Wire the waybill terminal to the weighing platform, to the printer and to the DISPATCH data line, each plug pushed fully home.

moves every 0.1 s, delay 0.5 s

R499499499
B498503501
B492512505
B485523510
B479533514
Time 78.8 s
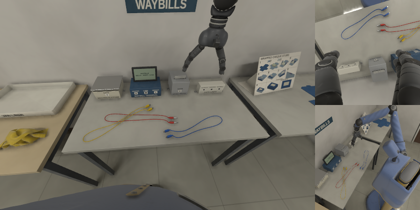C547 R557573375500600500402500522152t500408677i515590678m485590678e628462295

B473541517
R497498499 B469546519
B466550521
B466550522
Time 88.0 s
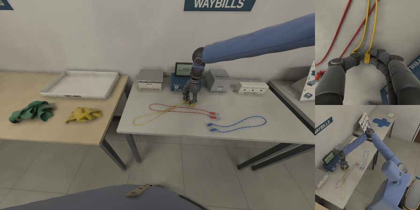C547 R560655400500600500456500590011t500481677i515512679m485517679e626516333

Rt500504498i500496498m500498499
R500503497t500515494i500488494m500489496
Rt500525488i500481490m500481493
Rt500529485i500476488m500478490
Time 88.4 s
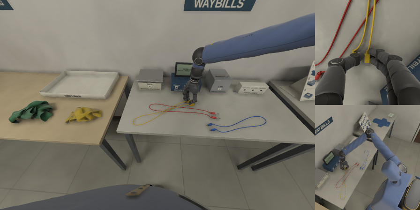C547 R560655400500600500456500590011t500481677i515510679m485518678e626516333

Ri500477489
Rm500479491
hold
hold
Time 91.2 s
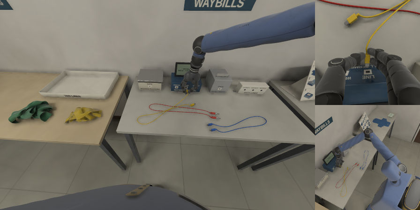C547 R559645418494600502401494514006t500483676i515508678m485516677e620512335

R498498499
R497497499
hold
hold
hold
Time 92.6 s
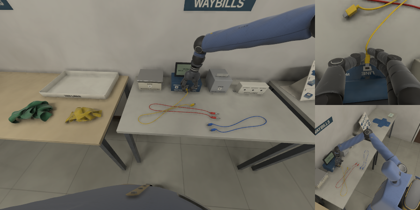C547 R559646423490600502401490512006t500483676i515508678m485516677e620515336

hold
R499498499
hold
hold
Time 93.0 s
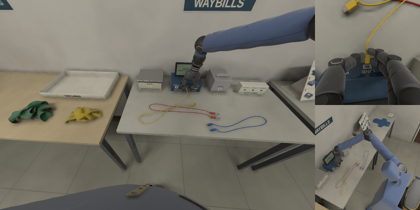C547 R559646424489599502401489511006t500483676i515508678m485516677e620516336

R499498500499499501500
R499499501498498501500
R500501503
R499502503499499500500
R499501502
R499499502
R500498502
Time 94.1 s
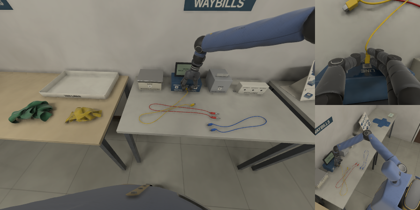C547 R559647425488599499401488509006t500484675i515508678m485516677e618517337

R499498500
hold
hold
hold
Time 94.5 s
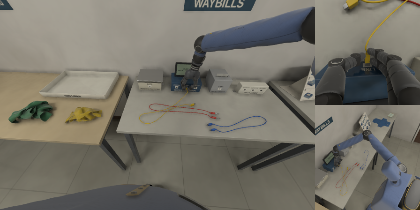C547 R559646426488599499401488509006t500483676i515508678m485516678e617517338

R499498503t500530484i500476487m500476489
R500498507t500532483i500474486m500474488
R500498510t500533482
R500499511i500474486
R500499510501501500500
R500499510
hold
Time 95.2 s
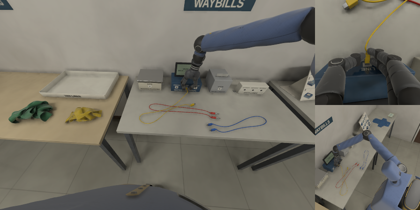C547 R560646427488599498401488509006t500484676i515507678m485516678e617517339

hold
R499498504t500529485i500477488m500477490e498500501
R498497500t500516493i500491494m500488495e501496498
R498498499t500500499i500508499m500500499e501499499
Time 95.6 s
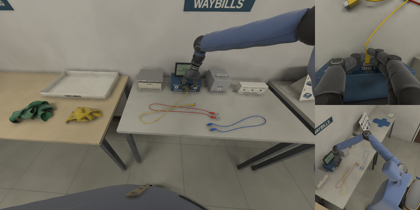C547 R560646428488599498401488508006t500484675i515508678m485516678e616518340

Rt500494501i500513500m500505500
R497497497503501496500t500493501i500514501m500506500
R496497494505501493500t500494501i500509501
R496498493506500492500t500497501i500503501m500505501
R496498493506500492500t500500501m500501500
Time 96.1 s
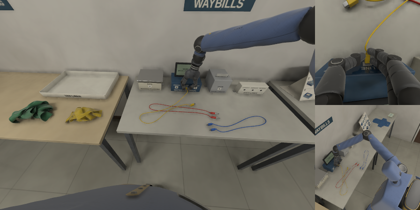C547 R560646427488599499401488509007t500483676i515509677m485517678e617516338

R497498495504500495500t500501500i500499500m500499500
R499499497501500498500
R500499499
hold
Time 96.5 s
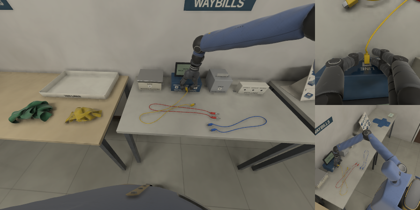C547 R559646425494600504401494509024t500476676i515522678m485522678e616513337

hold
hold
Rt500505500i500495500m500496500
hold
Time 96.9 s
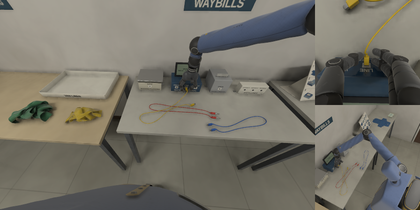C547 R559646424500600509400500509023t500477677i515522678m485522678e615512337

Rt500505500i500495500m500496500
Rt500502500i500495500m500496500
Rt500499500i500495500m500496500
Rt500499500i500495500m500501500
Ri500495500m500501500
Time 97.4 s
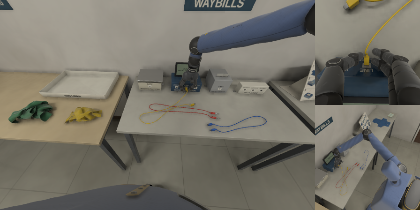C547 R559646424500600509400500509018t500479677i515520678m485520678e615512337

Ri500495500
Rt500501500i500498500
Rt500513495i500492496m500491497
Rt500521491i500487493m500484494
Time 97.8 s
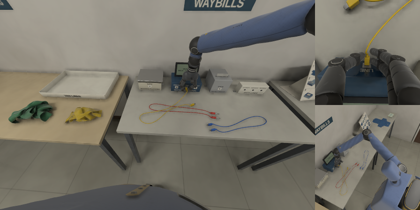C547 R559646424500600509400500509012t500481677i515514678m485517678e615512337

Rt500516493i500490495m500487495
Rt500515493m500487495
Ri500492497m500486495
Rt500516493
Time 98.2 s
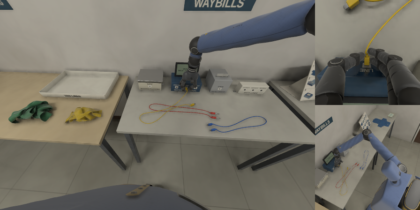C547 R559646424500600509400500509010t500481677i515509678m485518678e615512337

Ri500491496m500485494
R499499501t500517492
R499499504t500519491i500489495m500483493
R500499507t500522489i500487493m500480492
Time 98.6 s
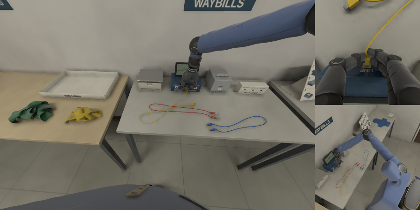C547 R559646424500600509400500509003t500485676i515504676m485517678e615512337

R501499510t500526487i500485492m500478491e497510505
R501500510t500528485i500483491m500475489e499513505
R501499512t500531482i500481490m500473488e501514504
R501499509i500482490e501511503
R500499503
R500499500
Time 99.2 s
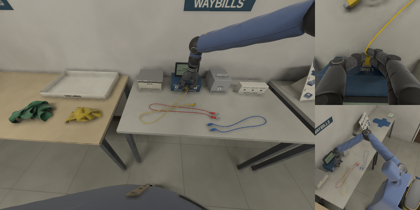C547 R559646426500600508400500508002t500485675i515503675m485516678e615513339

hold
R499498501
R499498501
hold
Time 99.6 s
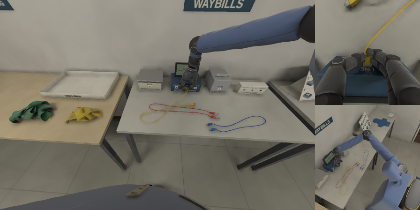C547 R559646427500600508400499508000t500486675i515501674m485517678e616516339

R499498503
R499498506
R499498509
R499498512
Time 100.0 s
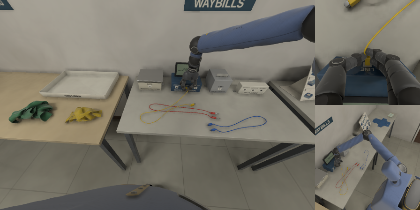C547 R559646426500600509400499508000t500486675i515500674m485517678e617516338

R499499510
R498499503
R498498500
hold
R498498501
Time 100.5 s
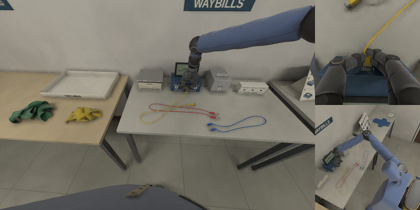C547 R559646427500600508400500508000t500486675i515500674m485517678e616516340

hold
hold
R498498500t500527485i500488492m500476489
R498498499t500512494i500502499m500488495
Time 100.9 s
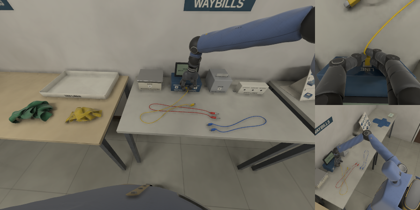C547 R559646426500600508400500508000t500486675i515500674m485517678e617516338

Rt500495500i500518503m500502499
R498497499t500488502i500523504m500508501
R498490498t500487502i500524504m500508501
R499484496i500513502
R499482494t500497500i500504500m500502500
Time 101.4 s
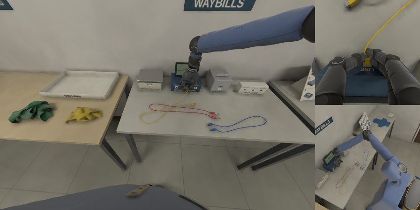C547 R559646425500600509400500509001t500486675i515501674m485517678e617516338

R499483494t500501500i500499500
R499489496
hold
R499499500
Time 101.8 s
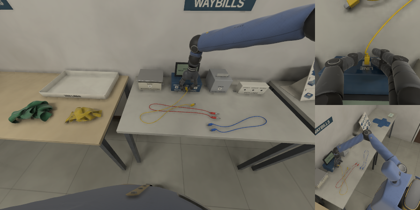C547 R559643424500600509400500509029t500473677i515525678m485524678e618514336

hold
R499499497e498499501
R501498488
R504497477500503500500
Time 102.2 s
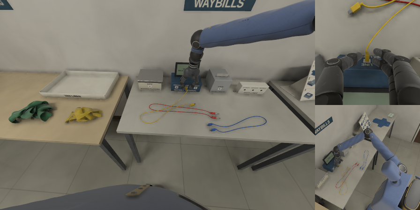C547 R559638423500600509400499509028t500474677i515525678m485525678e619511335

R506498468499516500500
R508499464497529500500e520506490
R506500466496535501500e518509492
R506500470497537501500e519512492
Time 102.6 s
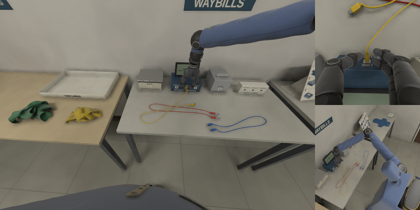C547 R559639421500600509400500509028t500474677i515525678m485525678e620510334

R507506470497538502500e521517492
R507512469497536502500e522519491
R506515472497529502500e520520492
R504514479498520502500e515518494
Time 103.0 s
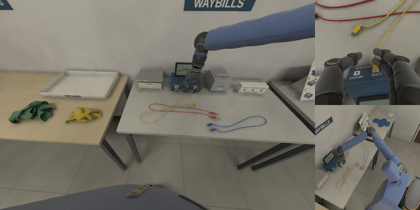C547 R562638407502600505410499544028t500474677i515525678m485525678e629512329

R501509489499510501500
hold
hold
hold
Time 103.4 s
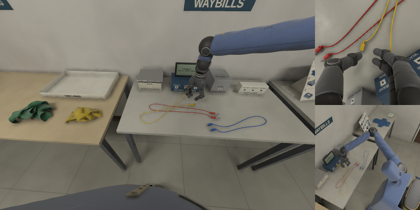C547 R566643394500600501445499583028t500474677i515525678m485525678e638518325

R495505499506502503500
R492511499512503506500
R493515500510502505500
R494516504
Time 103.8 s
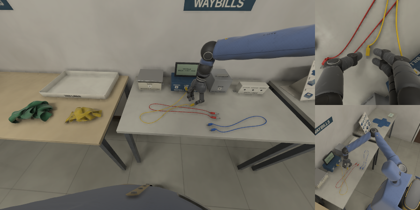C547 R566646391499600500452500588028t500474677i515525678m485525678e640521324

R491511514
R488502520
R493489512499498499500e487493509
R501480500496494498500
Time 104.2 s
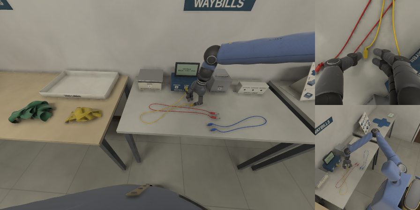C547 R563650392494599511455487588028t500474677i515525678m485525678e647526321

R506485495493490496500
R507496496491488494500
R504500499494492496500
hold
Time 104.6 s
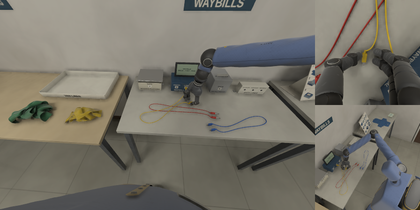C547 R560652398494599511454488588028t500474677i515525678m485525678e642527324

hold
hold
R497499501496506497500t500505500i500495500m500495500
R495501505491512494500
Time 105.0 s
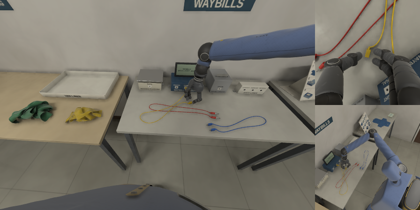C547 R563649397499600500442499581028t500474677i515525678m485525678e637522328

R492503509485518492500t500505500i500495500m500495500
R492504510481523491500t500504500i500495500m500495500e439510537
R492504508483522492500t500508497i500494498m500494498e439504532
R493505506487516494500t500502500i500498500m500498500e446500524
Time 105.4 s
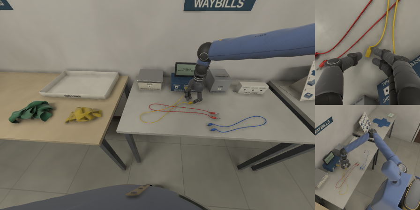C547 R563649397501600498445502583026t500475677i515524678m485524678e634522330

R497506503492509497500t500507497i500494498m500495498e466502514
R499508500t500498501i500501501m500502501
R501506496m500502501
R501502494t500496502m500503502
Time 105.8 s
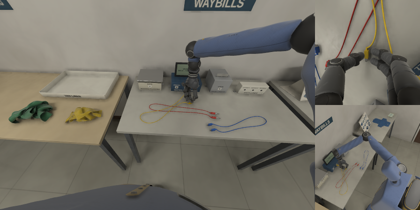C547 R561651400507596472473529592012t500482676i515517678m485517678e612524342

R501502493t500497502m500502501
R501502492501498500500
R501501491501495500500t500498501
R501501491502492500500m500499500
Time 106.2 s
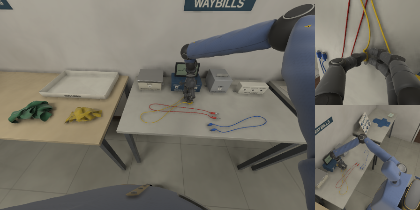C547 R561653401507593464481536591009t500484675i515515678m485516677e604525346

R500501492505491501500t500498501
R501500491508491503500
R501500491510492504500
R502500491511493504500t500501500
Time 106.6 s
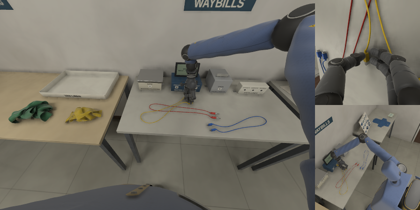C547 R562654398508593465478536591012t500482676i515516678m485517678e607524345

R502501491512495505500t500502500
R502501492512498505500t500502499e538500478
R502502494512499505500m500501500e533502480
R501502495510500505500
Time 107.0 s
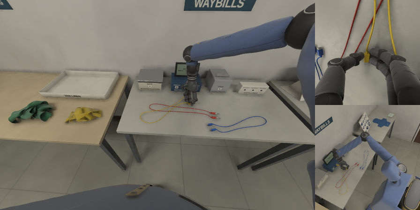C547 R563654395509596474467527590014t500480677i515516678m485516678e612522342

R500501497506500503500
hold
hold
Rt500504500i500496500
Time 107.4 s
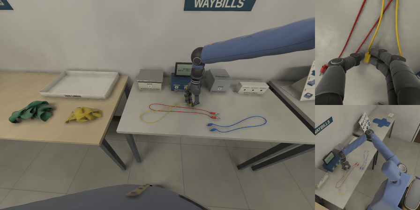C547 R563655392503600495460506592012t500481677i515516678m485516678e631520331

Ri500495500
Rt500499500i500499500
Rt500510496i500492497m500491497
Rt500521490i500484493m500483493
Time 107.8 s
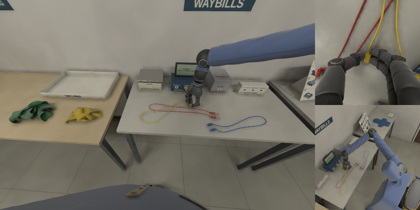C547 R564655392500600500460500592013t500482676i515516678m485517678e635520328

R499501499t500528485i500478490m500477490
Rt500527486
hold
hold
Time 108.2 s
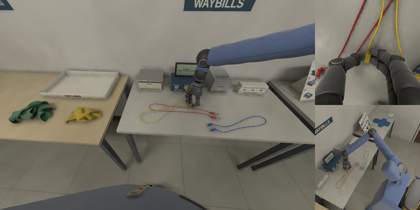C547 R564655392500600500460500592010t500483676i515514678m485516678e635520328

R499500499
hold
R499499499
R499498499
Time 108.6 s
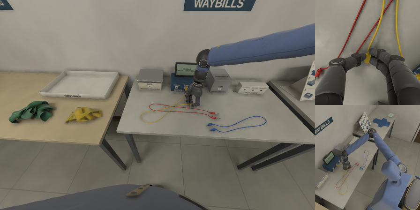C547 R564655392500600500460500592006t500486675i515513677m485516677e635520328

R499491499
R500481500
R506468500e506483490
R515461500e509478485
R528463502500497500500e514480481
R540472503500493500500e519485478
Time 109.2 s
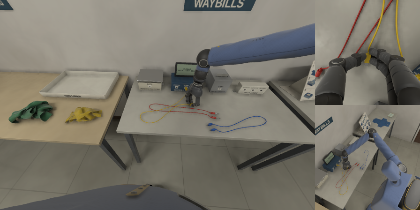C547 R564654392500600500460500592006t500486675i515513677m485516678e635520328

R549483503500489500500e522491477
R552492503500486499500e521496479
R554497504500485499500e520499480
R553498504501485499500e524509480
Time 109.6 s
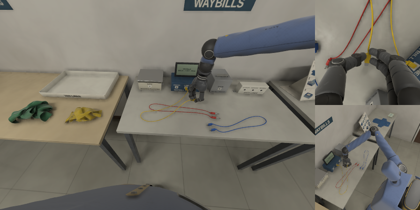C547 R571639392500600501458500591006t500486675i515513677m485516678e640510321

R552499502501485499500e526516480
R554499502501485499500
R553498503501484499500
R553498503501484499500e517510484
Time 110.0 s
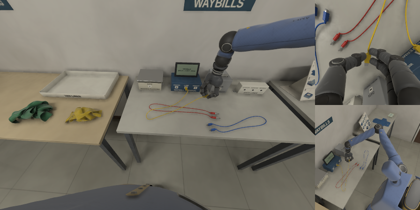C547 R594635394500600501441499581006t500486675i515513677m485516678e649507311

R552499503501485499500e518516485
R554499503501485499500e515512486
R553498503501485500500e510505489
R552497504501485500500e508505491
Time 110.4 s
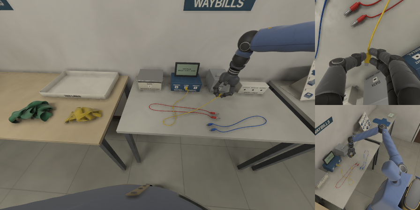C547 R617635396499600502424498565006t500486675i515513677m485516678e659511301

R553497504501485499500e510514492
R553499503501485499500
R553499502501485500500
R552499502501485500500
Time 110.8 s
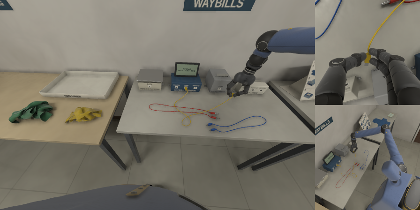C547 R638636397499600503412497548006t500486675i515512677m485516678e665515296

R551502503501485499500e501516505
R551507503501485499500e500520508
R546515505501487500500e496521514
R536520509501490499500e494529519
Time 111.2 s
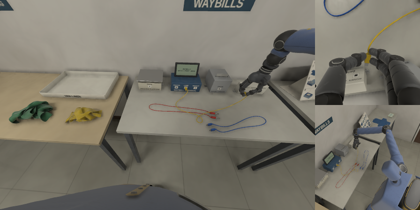C547 R662636400497600504403496526006t500486675i515512677m485516678e669518291

R521517514501495499500
R507509517501498499500
R499501511
R497498503
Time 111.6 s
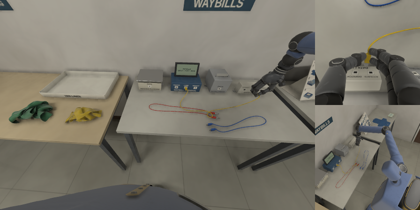C547 R688639402495600505400495501006t500486675i515512677m485516678e669525294

hold
hold
hold
hold
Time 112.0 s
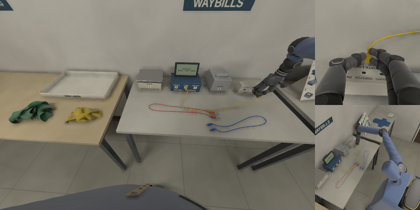C547 R694645407495600505400495496006t500486675i515512677m485516678e666531300

hold
hold
hold
R501499506499500502500
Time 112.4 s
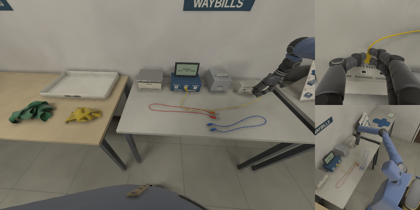C547 R694645408495600505400496496006t500486675i515512677m485516678e666532301

R502500514499500504500
R502501518499500504500
R502500515499499504500
R500499508
R499498501500500500500
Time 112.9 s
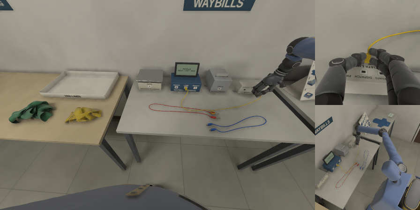C547 R694645408495600505400495496006t500486675i515512677m485516678e664532303

hold
hold
R498498499
hold
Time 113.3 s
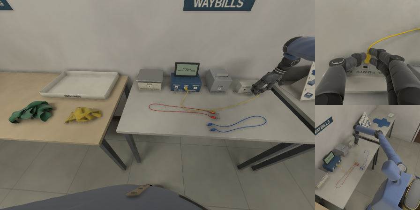C547 R696646415488599503401489495006t500486675i515512677m485516678e655538314

hold
hold
hold
R499499498500500501500
